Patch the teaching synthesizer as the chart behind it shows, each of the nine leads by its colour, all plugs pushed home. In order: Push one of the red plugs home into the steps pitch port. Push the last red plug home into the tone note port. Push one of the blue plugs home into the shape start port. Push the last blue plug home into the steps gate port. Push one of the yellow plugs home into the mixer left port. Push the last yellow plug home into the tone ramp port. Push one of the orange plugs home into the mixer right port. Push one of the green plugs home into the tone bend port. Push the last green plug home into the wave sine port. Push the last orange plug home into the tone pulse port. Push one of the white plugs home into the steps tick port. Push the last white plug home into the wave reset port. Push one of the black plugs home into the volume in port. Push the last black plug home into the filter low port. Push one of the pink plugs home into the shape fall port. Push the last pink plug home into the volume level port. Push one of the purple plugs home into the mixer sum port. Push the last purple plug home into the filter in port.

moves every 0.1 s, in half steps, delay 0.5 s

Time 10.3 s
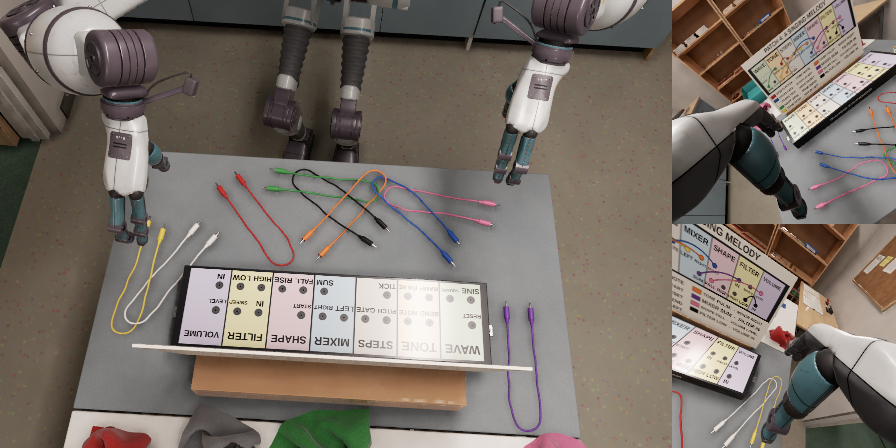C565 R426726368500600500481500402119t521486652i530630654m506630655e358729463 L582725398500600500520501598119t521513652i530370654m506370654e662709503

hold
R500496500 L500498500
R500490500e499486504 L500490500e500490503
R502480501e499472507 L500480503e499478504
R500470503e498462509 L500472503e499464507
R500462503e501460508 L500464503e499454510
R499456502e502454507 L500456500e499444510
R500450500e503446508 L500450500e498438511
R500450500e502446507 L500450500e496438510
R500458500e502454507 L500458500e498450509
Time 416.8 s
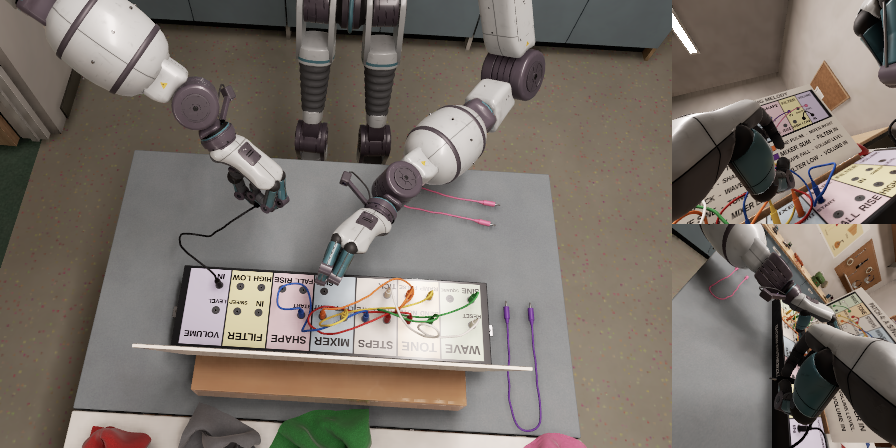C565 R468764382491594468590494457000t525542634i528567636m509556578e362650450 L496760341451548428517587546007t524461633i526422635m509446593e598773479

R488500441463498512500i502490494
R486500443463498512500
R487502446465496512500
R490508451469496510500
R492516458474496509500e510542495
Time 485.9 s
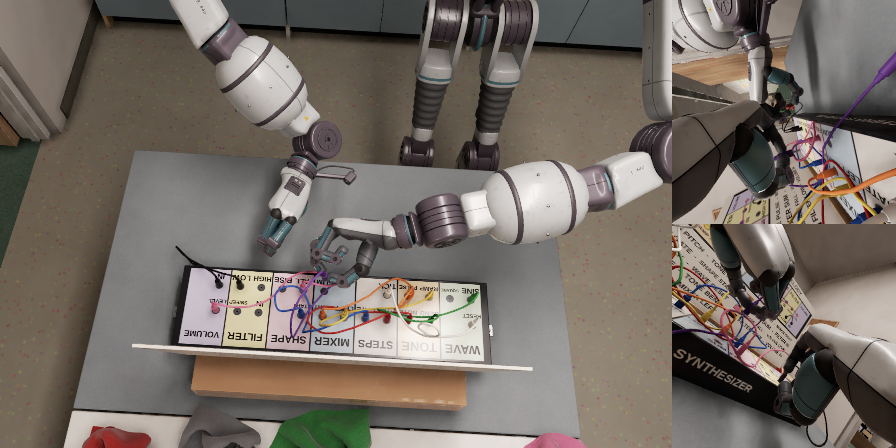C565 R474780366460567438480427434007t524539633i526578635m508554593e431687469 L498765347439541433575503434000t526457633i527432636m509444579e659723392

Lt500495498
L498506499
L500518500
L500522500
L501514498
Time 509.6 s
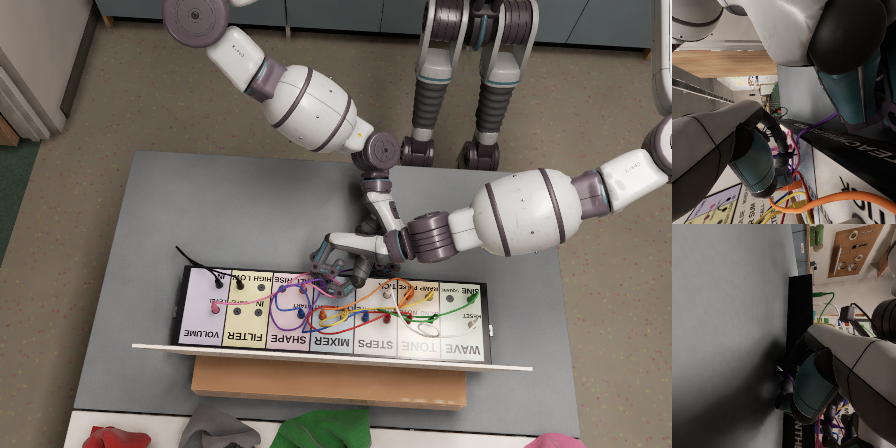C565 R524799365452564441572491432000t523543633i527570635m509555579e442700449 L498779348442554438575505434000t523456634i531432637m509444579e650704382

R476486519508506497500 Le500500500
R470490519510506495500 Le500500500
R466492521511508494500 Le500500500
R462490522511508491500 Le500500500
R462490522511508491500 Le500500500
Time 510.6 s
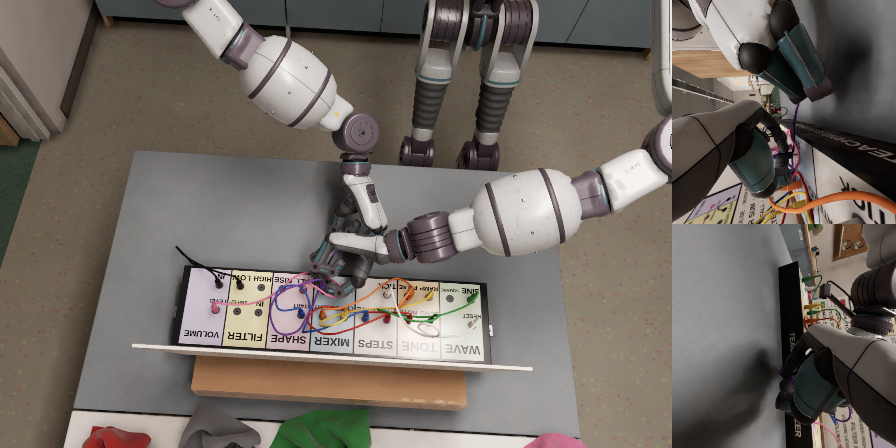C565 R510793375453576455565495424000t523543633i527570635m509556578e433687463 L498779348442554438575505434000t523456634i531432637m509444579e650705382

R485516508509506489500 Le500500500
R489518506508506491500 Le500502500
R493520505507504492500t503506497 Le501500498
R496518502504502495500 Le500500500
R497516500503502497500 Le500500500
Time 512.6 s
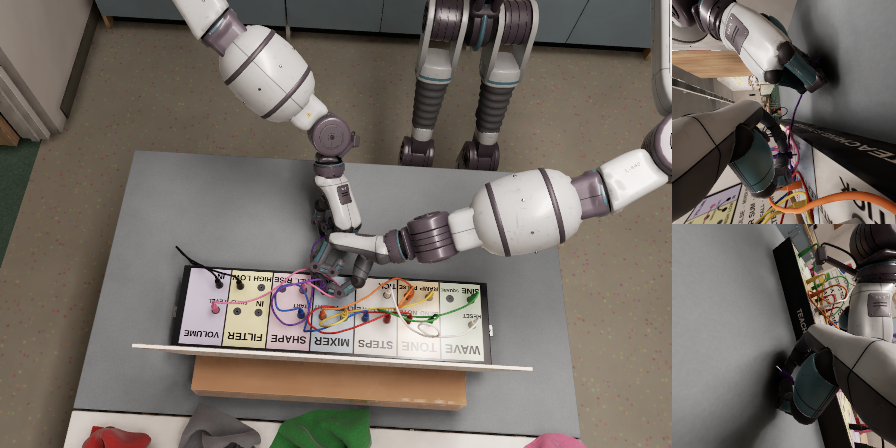C565 R502800382461588473556499417000t524543633i527570635m509556578e430684470 L498779348442554438575505434000t523456634i531432637m509444579e650704382

Le500500500
Le500500500
Le500502500
Le500502500
Lt502486493i499515491e502502501
Lt503485492i499515490e502504501
L501504498i500516490e502508504
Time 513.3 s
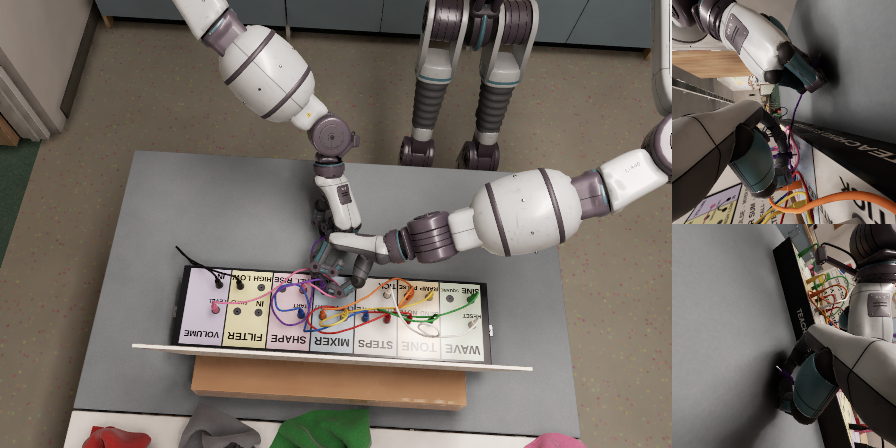C565 R502801382461588473556499417000t524543633i527570635m509556578e430684469 L498779348442554438575505434000t523456634i531432637m509444579e650704382

L500508500t503488495i501513492m500500499e500512506
L498508499t503488494i501514491e500512506
Lt503486493i502515490e500510503
Lt504485493i503516490e502504501
L501506498e502504501
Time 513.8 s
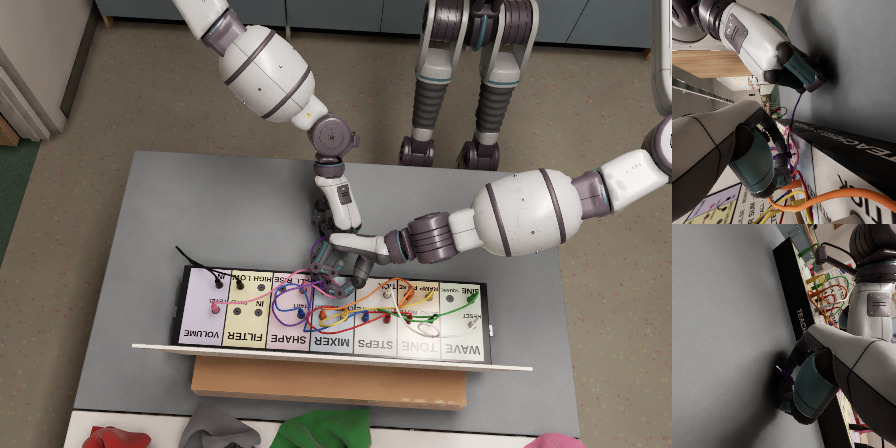C565 R502801381461588473556499417000t524543633i527570635m509556578e430684469 L498779347442554438575505434000t522456633i529432637m509444579e651705382

Le502504501
hold
L500502500
hold
hold
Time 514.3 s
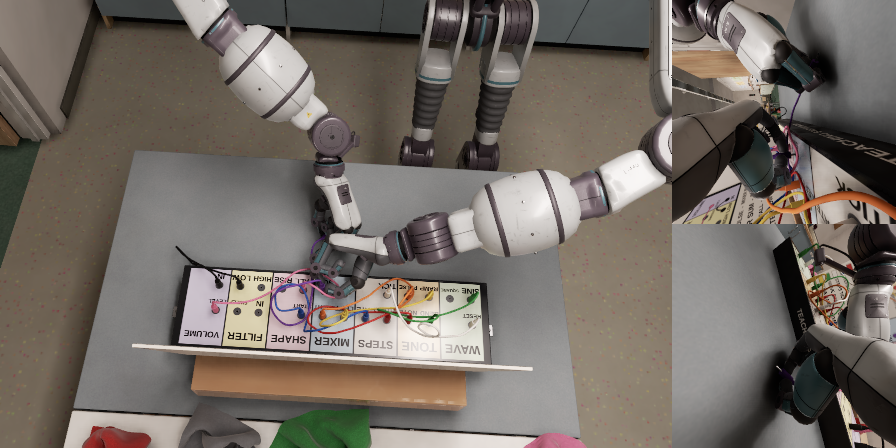C565 R502801382462588473556499417000t524543633i527570635m509556578e430684470 L498780347442554438575505434000t522456633i529432638m509444578e651707383

hold
hold
hold
Rt503506498
hold
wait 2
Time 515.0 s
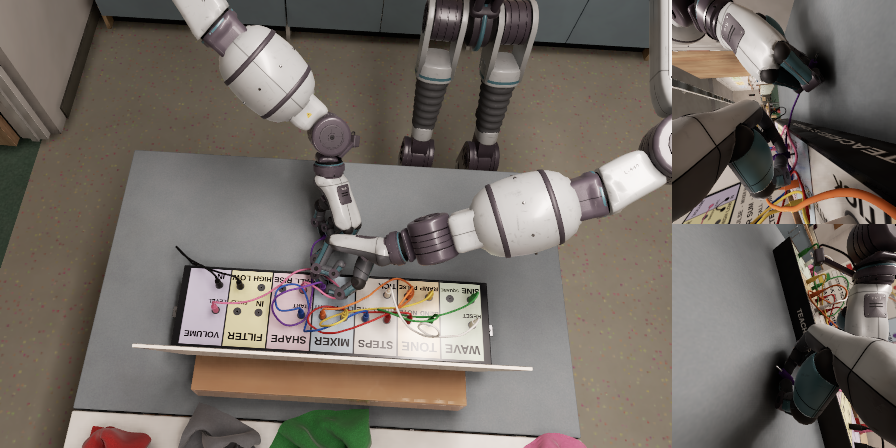C565 R502801382461588473556499417000t524543633i527570635m509556578e430684470 L498780347442554438575505434000t521456633i527432637m509444578e651707383

L502502501
hold
L500504503
L502504504
L503506503
L502508501
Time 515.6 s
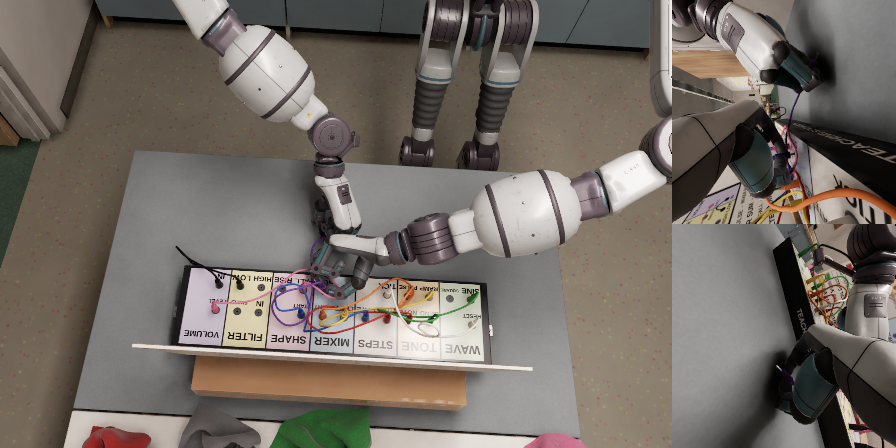C565 R502801382461588473556499417000t524543633i527570635m509556578e430684470 L498780347442554438575505434000t521456633i527432637m509444578e651706383

L502510501
hold
L500506500
hold
hold
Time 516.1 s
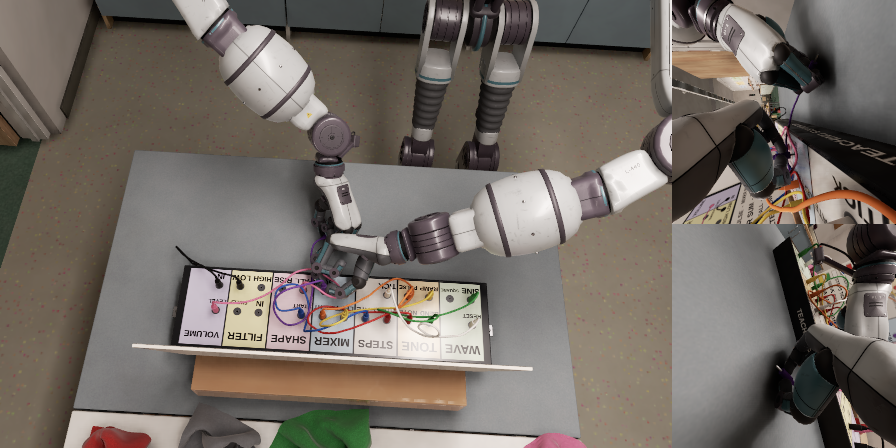C565 R502801381461588473556499417000t525543633i527570635m509556578e430684469 L499780347442553438575505434000t521456633i527432638m509444578e651707383

hold
hold
hold
hold
hold
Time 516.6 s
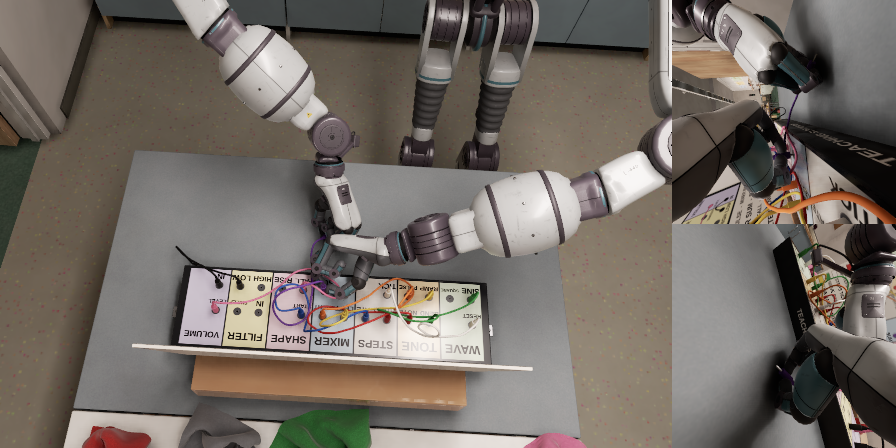C565 R502801382461588473556499417000t525543633i527570635m509556578e430684469 L499781347442553438575505434000t521456633i527432638m509444578e651708383

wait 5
L502504501t504486493i503515490m500500501
L499500502t504493496i502507494m500501506
L496494499503500503500t503501499i500497497m500502510e505518510
L497488495505500507500t502504500i497493498m500500508e517556526
L497480492506500511500i498492499m499499508e521576537
L498478490506500511500t500503500m499500506e515572540
L498484493505500507500i500498500
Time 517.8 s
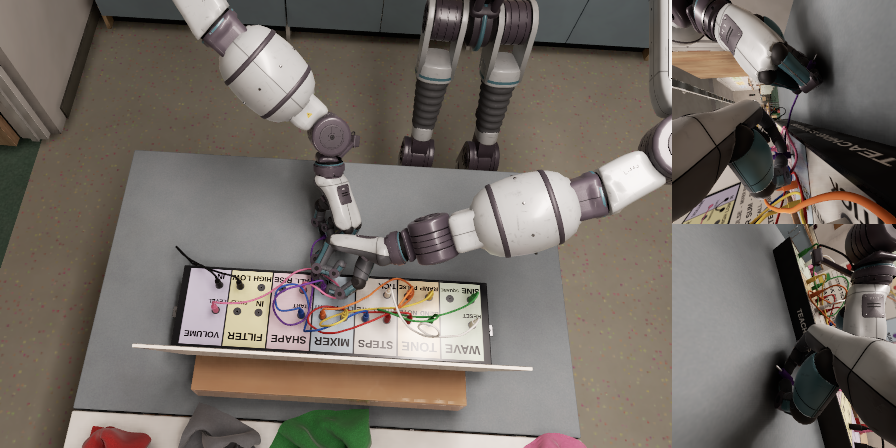C565 R502801382461588473556499417000t525543633i527570635m509556578e430684470 L499781347442553438575505434000t522456633i529432637m509445580e651707383

L498494496502498504500
Lt500500501i500501500
Lt500499500
L500500500
hold
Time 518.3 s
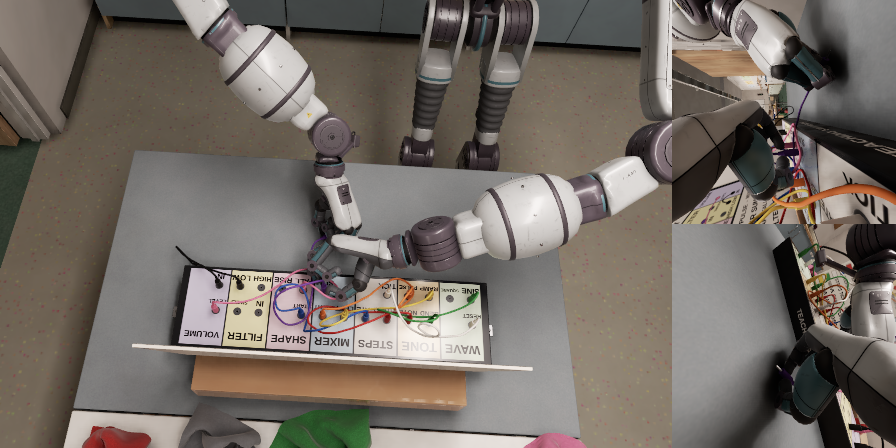C565 R502800381461588473556499417000t525543633i527570635m509556578e430684470 L498776346439552441574513435005t524459633i527423635m508446592e654720389

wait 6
Lm501500500
hold
Lt500498500i500502500
Lt500496500i501504500
L498500499t500496500i501504500m499500500
Lt499496500i500505500
Lt500497500i500504500
Lt500497500i500502500
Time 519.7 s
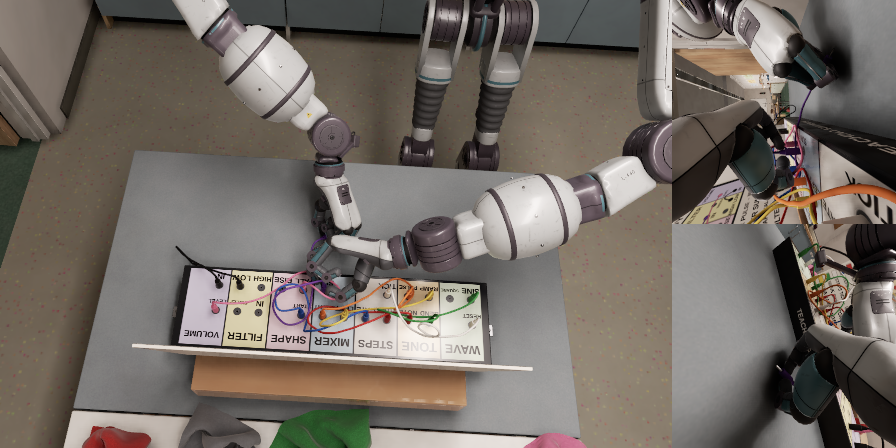C565 R502801381461588473556499417000t525543633i527570635m509556578e430683469 L497776345439552440575514435003t524459633i527425635m509446593e654722391

Lt501496498i501505498m500500499
L500502500t502488493i503513493m500500497
L500506500t503481489i504519488m501500496
L501512498t503480489i503520488m501500496
L503518497m500500496
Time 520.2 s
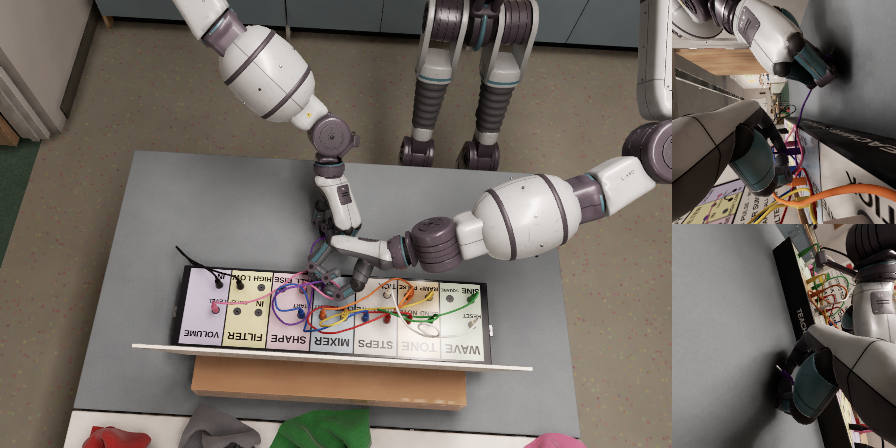C565 R502801381461588473556499417000t525543633i527570635m509556578e430683469 L497776345439552440575514435000t524454633i527430636m508446593e654722391

L503522497m500500496
L503526497m500500496
L504526495m500500496
L502520494
Lm500500496
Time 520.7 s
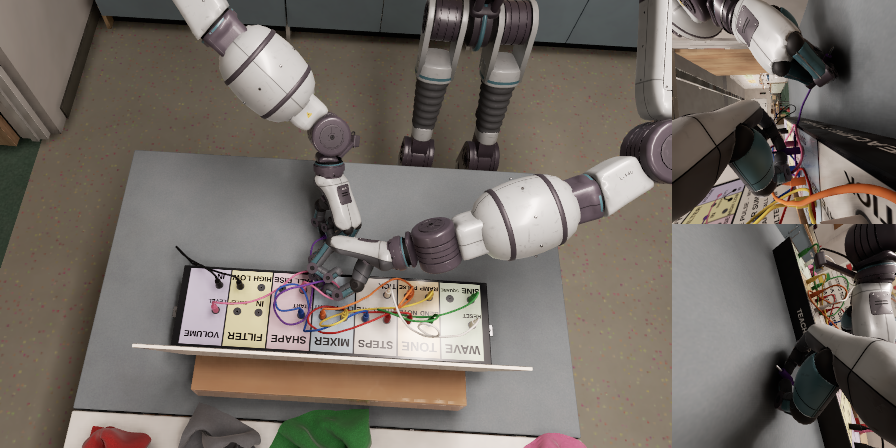C565 R502800382461588473556499417000t525543633i527570635m509556578e430683469 L497776345438552440575514435000t523451631i528432634m509446587e654724392

L504520495
hold
Lm500498499
hold
hold
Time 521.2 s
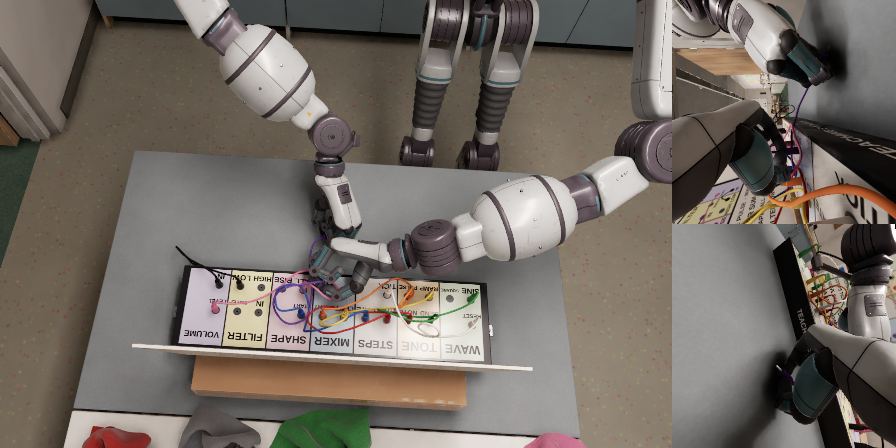C565 R502801382461588473556499417000t525543633i527570635m509556578e430684469 L497778345438552441575515435000t523451631i528431634m509446581e653726394

hold
hold
hold
hold
hold
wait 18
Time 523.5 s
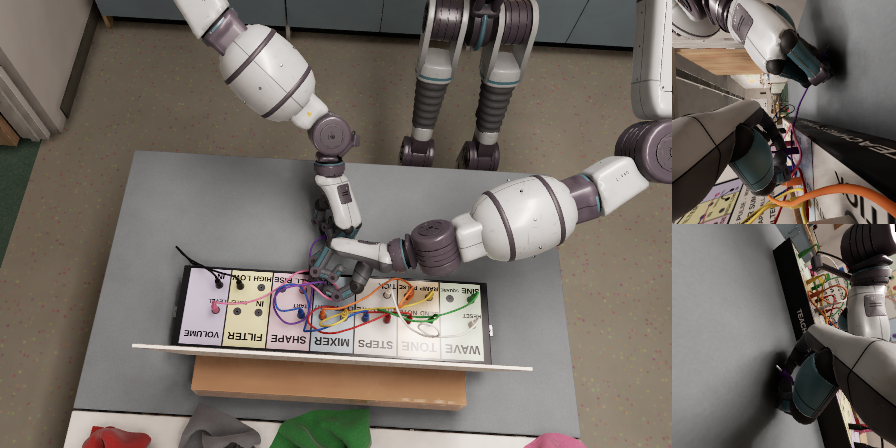C565 R502800382461588473556499417000t525543633i527570635m509556578e430684469 L497778345438552441575515435000t523451631i528431634m509444579e653726393

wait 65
Rt501505498i501496498 L501512498t504483491i503519489
Rt500501500i500499500 L499504502500500500500t503490495i502512493m500501503
Rt500499500i500501500 L499502502t502501499i500500498m500500507
L502502501t501509502i498492501m500501512
Rt501499500i500501500 L506494505t500509502i498490501m500501510
Ri500501500 L511484512t500509502i498491501
Rt500497500i499503500 L517470517t500503500i499497500m500500502e524446470
Rt500492500i499509500m500499505 L521466518e526428461
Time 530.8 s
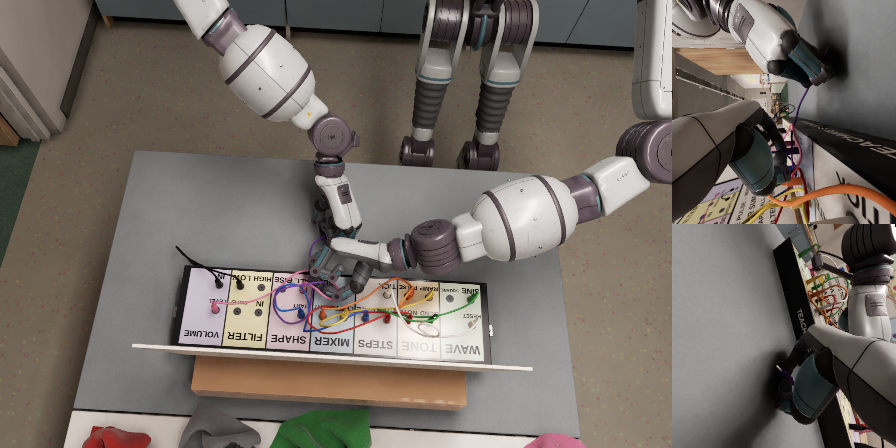C565 R502800381461588473556499417001t524542633i527570635m509556578e430684469 L497778345438552441575515436000t523452632i529432635m509445581e654725393

Rt500493500m500498509 L521460518t500499500i500502500e523420462
R500504503t499497500i499506500m500498509 L517460523i500501500e513406461
R502502504t499501500m500500508 L516456522e498376453
Rm500501506 L517452529e490358457
L521450537e491364468
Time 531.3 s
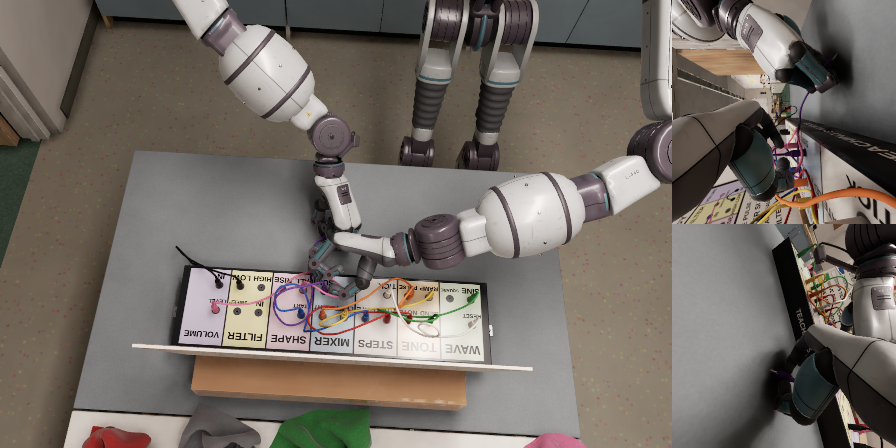C565 R502800381461588472556498417004t525540633i527572635m509556578e430683470 L499774347438552441575515435008t524462633i526421635m509446592e657719389

R499498502 L531446541e500378479
R500488503 L543448545e515396489
R502474504 L558452546
R503458505 L572452545
R504450511501500498500 L582458546
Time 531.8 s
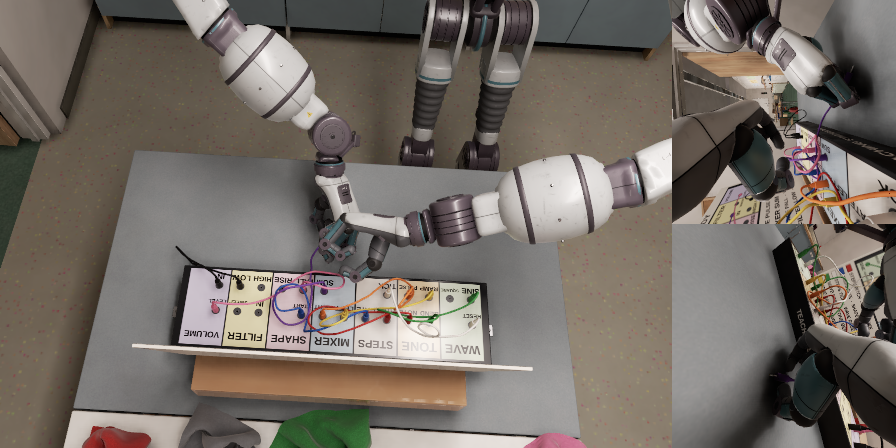C565 R502800382461588473556499417012t524535633i526581635m509554591e430684470 L505763353438552441575515435007t524461633i526422635m509445592e659688377

R502444513504502495500 L589460544
R502438510506504490500 L586460541
R503434505512506484500 L582466537e579464522
R503428503515508476500 L566472531e569476521
R503422500518510473500 L545482521
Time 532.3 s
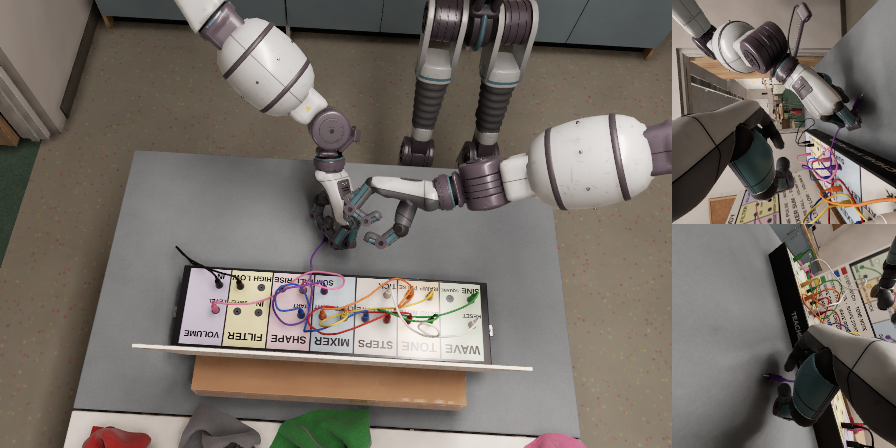C565 R502794383462588473556499417012t524535633i526581635m509554592e428680474 L520748366439552441575515436007t524461633i526422635m509445592e668656375

R503418500518510471500 L525488511
R503420500518510471500
R500424500517510472500 L500500500
R503436500514510475500
R503452500512508481500
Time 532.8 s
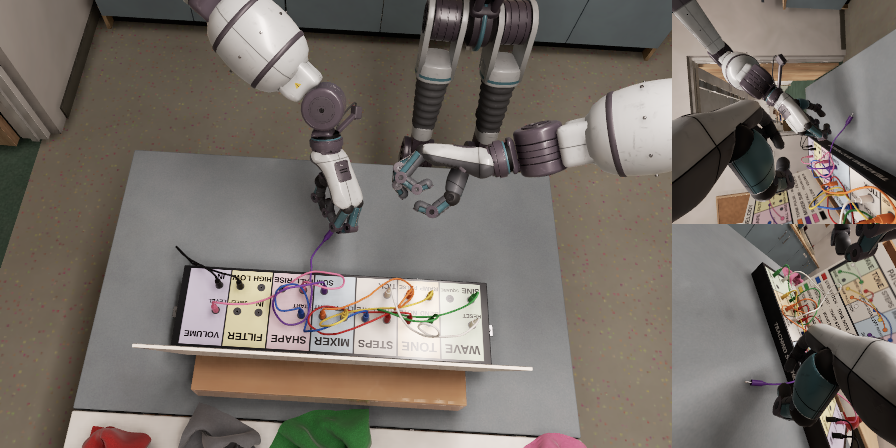C565 R503778385471594481552499415012t524535633i526581635m509554592e426672482 L540739375439552441575515436007t524461633i526422635m509445592e684647380

R502468501508504488500
R500482500504502493500
hold
hold
hold
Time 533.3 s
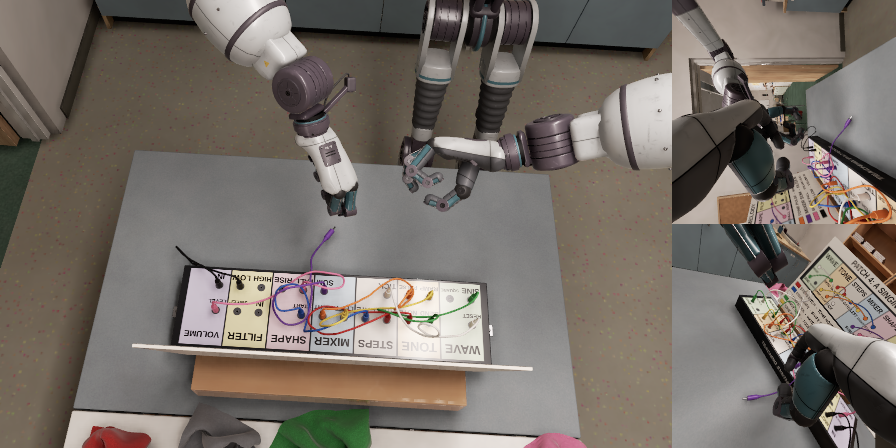C565 R505757386496600498544500410012t524535633i526581635m509554592e424665493 L543738377439553441575515435007t524461633i526422635m509445592e688645381

R500500500
hold
L499500504503500500500
L498498509504502501500
L495498514507502501500
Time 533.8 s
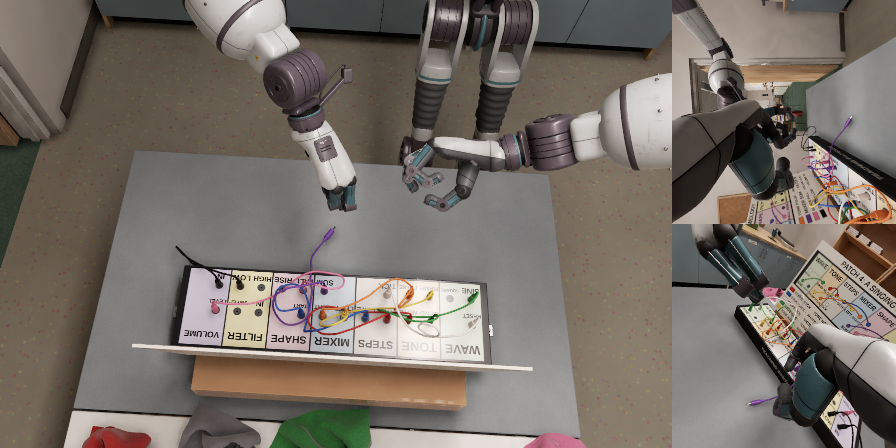C565 R506753386500600500542500409012t524535633i526581635m509554592e424665495 L543738377439553441575515435007t524461633i526422635m509445592e688645381

L494496522510502504500
L492492527514504505500
L492492530517504505500e520536504
L492488533519504506500e520536504
L493486539520506507500e526546507
L496488541523506504500e532556509
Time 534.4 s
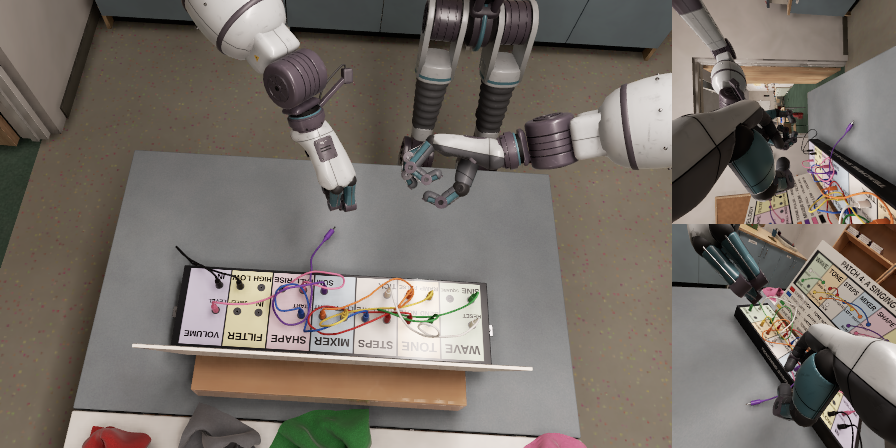C565 R506753386500600500542500409012t524535633i526581635m509554592e424665495 L542737380437555444574519436007t524461633i526422635m509445592e689648381

L498482541523506504500e536560513
L503480540526504504500e539566519
L508482536527504503500e542572521
L511480533526502501500e544574526
L516484527526500501500e546578530
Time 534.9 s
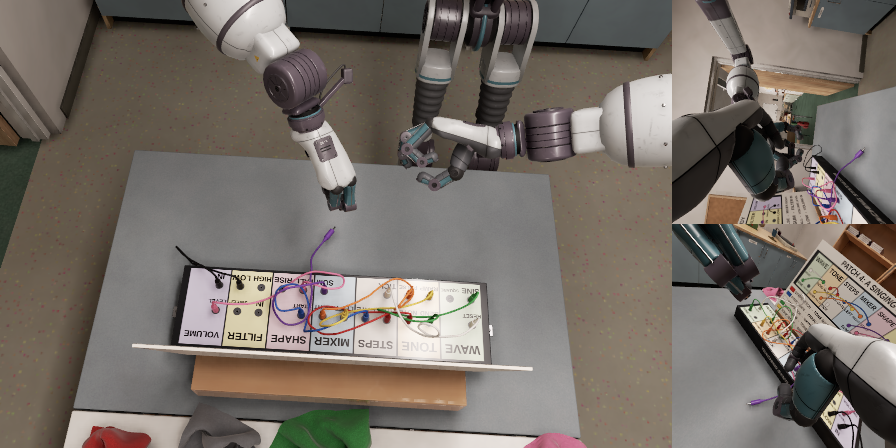C565 R506753386500600500542500409012t524535633i526581635m509554592e424665495 L540734390433561458570534437007t524461633i526422635m509445592e695657383

L523480523527498500500e549580538
L531488516525496496500e551580542
L537490509526492491500e553582546
L543494500526488491500e551574551
L546498493525486490500e549562551
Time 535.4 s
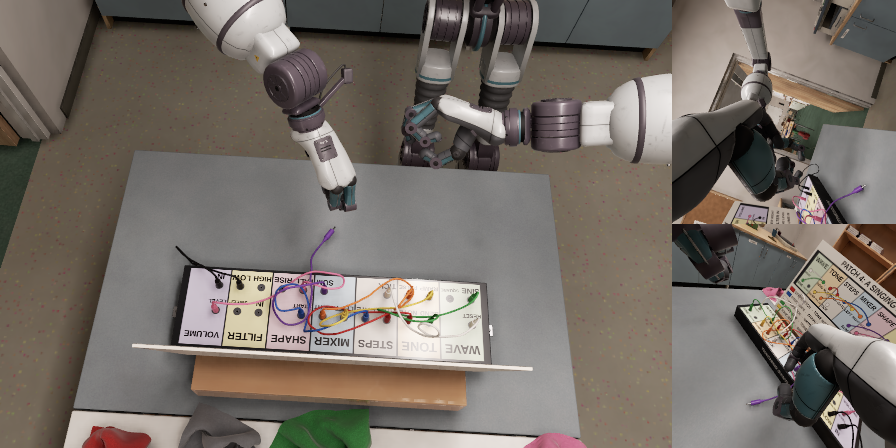C565 R506753386500600500542500409012t524535633i526581635m509554592e424665495 L542730399431567472568547444007t524461633i526422635m509445592e703669386

L553502488523482489500e550556555
L560508481523478486500e550554558
L565510472522474484500e549546559
L570512469520470483500e548538561
L576516465520466483500e548536564
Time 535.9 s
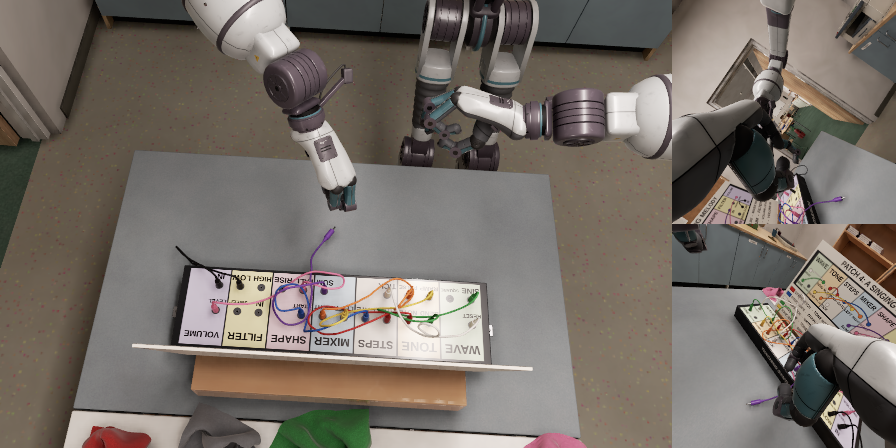C565 R506753386500600500542500409012t524535633i526581635m509554592e424664495 L552727401438577485575554463007t524461633i526422635m509445592e718690400

L580516461519462485500e547532565
L583518461517460483500e544524565
L587518459517458483500e541518563
L588514460515456483500e539514561
L590516462513456485500e536510559
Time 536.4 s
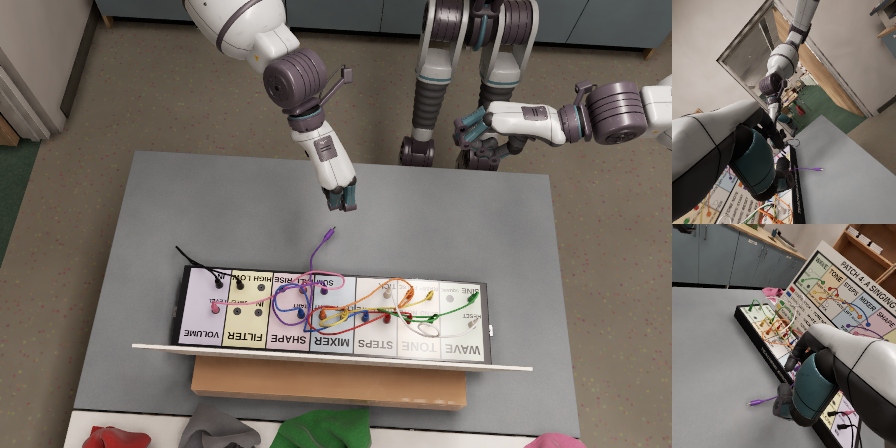C565 R506753386500600500542500409012t524535633i526581635m509554592e424665495 L569730395451586488587548490007t524461633i526422635m509445592e729700413

L590510462512454486500e533504556
L590508464511454488500e532502552
L586506469508456488500e529500549
L582504471506460490500e525498544
L576500474504462493500e524494540
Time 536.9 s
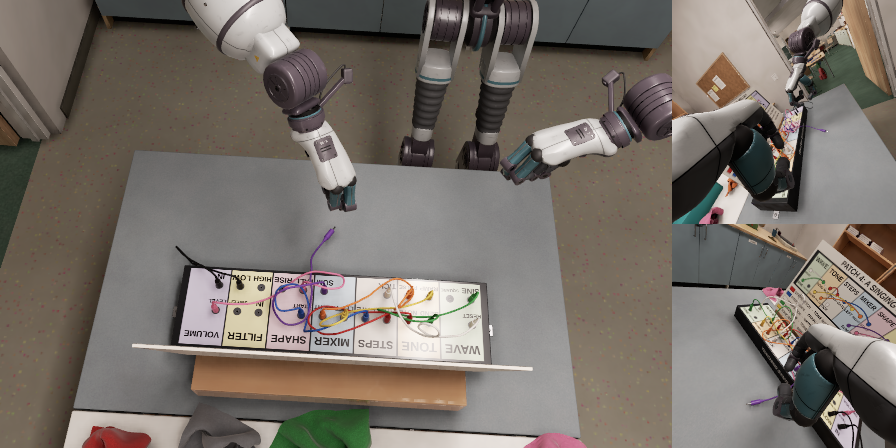C565 R506753386500600500542500409012t524535633i526581635m509554592e424665495 L595735384470595488588533535007t524461633i526422635m509445592e742706433

L571500477504464493500e521494534
L565496480501466493500e516492530
L557492484500470494500e514492526
L549498487500476494500e511496521
L539496489498480496500e508496515
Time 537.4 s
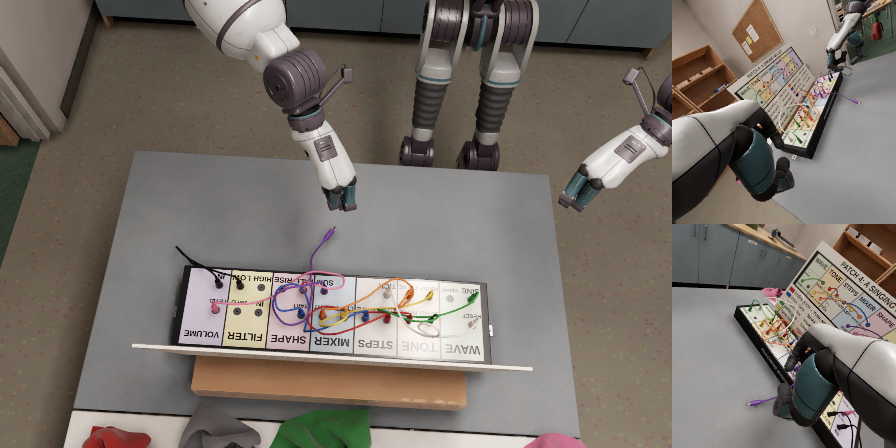C565 R506753386500600500542500409012t524535633i526581635m509554592e424665495 L618736375482598487569522569007t524461633i526422635m509445592e750706446

L531494492500484497500e507494514
L521496494500488497500e506498508
L513498498498494499500e502500504
Le500502503
hold
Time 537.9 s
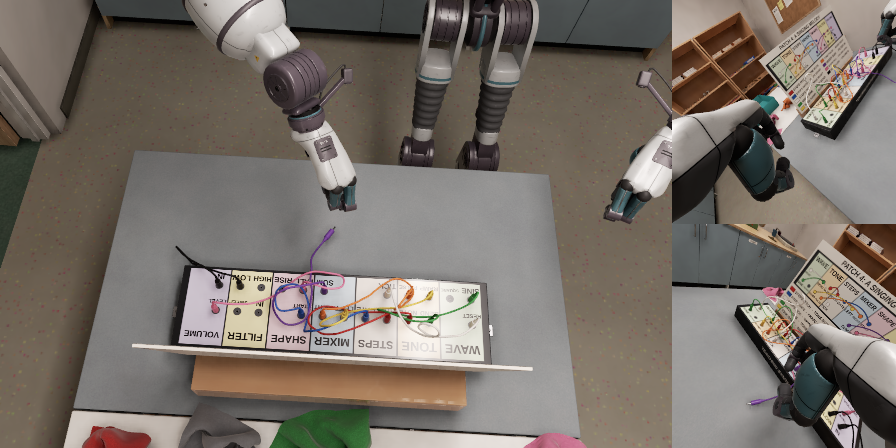C565 R506753386500600500542500409012t524535633i526581635m509554592e424665495 L632735371489598485551518584007t524461633i526422635m509445592e754704453

hold
hold
hold
B500498500
B499495500
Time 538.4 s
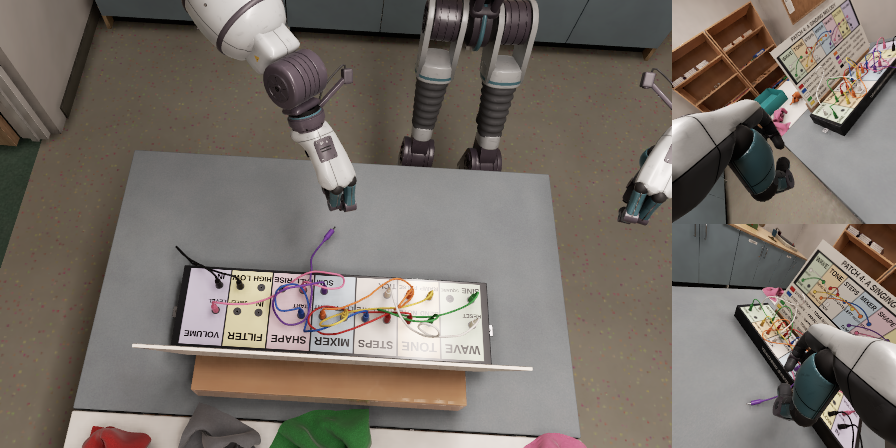C565 R506753386500600500542500409012t524535633i526581635m509554592e424665495 L636734370491598483545519587007t524461633i526422635m509445592e755703455

B499491500
B498487500
B498483499
B497479499
B497475500
